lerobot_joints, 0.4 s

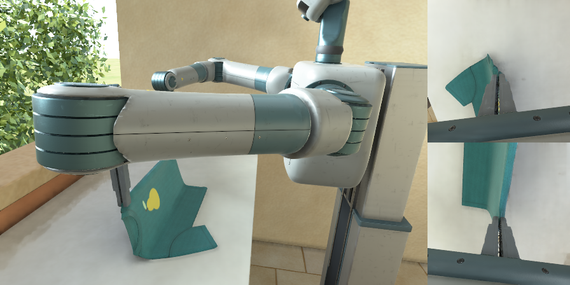R joints 96 42 -97 113 -83 87 -20, 538 -200 955, -8 0 -100, 100 0 -8, 3. L joints 96 41 -98 112 97 -87 -20, 538 189 955, -9 0 -100, 100 -1 -9, 4. Torso joints 697. Base. Camera 215 797 1339, 15 -94 -32, -99 -17 3
{"right_j1.pos": 95.6, "right_j2.pos": 42.4, "right_j3.pos": -97.1, "right_j4.pos": 112.5, "right_j5.pos": -83.2, "right_j6.pos": 86.8, "right_j7.pos": -20.5, "right_grip.pos": 3, "left_j1.pos": 96.0, "left_j2.pos": 40.6, "left_j3.pos": -97.7, "left_j4.pos": 111.8, "left_j5.pos": 97.3, "left_j6.pos": -86.7, "left_j7.pos": -19.8, "left_grip.pos": 3, "t1.pos": 697.0, "forward.pos": 0.0, "left.pos": 0.0, "turn_left.pos": 0.0}

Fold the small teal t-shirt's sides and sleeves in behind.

{"right_j1.pos": 93.4, "right_j2.pos": 39.4, "right_j3.pos": -97.4, "right_j4.pos": 103.3, "right_j5.pos": -80.9, "right_j6.pos": 88.0, "right_j7.pos": -26.7, "right_grip.pos": 3, "left_j1.pos": 94.1, "left_j2.pos": 37.7, "left_j3.pos": -98.5, "left_j4.pos": 102.7, "left_j5.pos": 99.8, "left_j6.pos": -87.6, "left_j7.pos": -26.3, "left_grip.pos": 3, "t1.pos": 694.2, "forward.pos": 0.0, "left.pos": 0.1, "turn_left.pos": 0.0}
